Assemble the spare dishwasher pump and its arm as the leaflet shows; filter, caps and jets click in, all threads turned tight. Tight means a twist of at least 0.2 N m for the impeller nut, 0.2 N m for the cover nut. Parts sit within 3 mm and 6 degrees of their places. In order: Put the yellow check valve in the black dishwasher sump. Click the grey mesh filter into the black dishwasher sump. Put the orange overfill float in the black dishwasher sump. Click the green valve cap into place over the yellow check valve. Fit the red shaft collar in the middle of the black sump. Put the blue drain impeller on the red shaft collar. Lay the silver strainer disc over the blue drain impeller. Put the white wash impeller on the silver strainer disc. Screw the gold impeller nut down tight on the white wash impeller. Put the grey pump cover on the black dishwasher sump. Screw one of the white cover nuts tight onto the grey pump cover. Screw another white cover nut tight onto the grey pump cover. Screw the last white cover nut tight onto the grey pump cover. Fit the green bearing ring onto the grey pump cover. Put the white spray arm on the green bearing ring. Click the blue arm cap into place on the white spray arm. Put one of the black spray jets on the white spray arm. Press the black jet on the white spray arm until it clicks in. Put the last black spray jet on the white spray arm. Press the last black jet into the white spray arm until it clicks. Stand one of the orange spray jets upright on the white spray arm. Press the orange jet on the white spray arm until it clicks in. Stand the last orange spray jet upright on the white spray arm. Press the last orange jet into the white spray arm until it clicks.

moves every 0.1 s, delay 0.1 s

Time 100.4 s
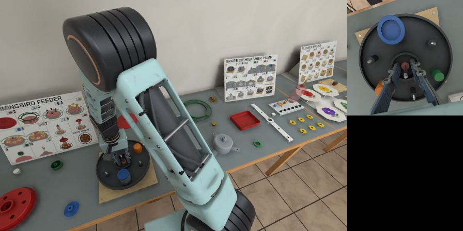C545 R444657336500600500405500469031e482517300

R500474500
R500463500
R497460498
R492465493
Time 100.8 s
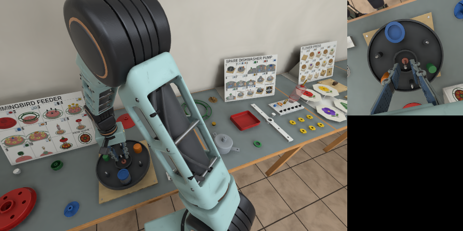C545 R443644336499600500405499469031e487511296

R483477485
R473490474
R466501467
R464509466
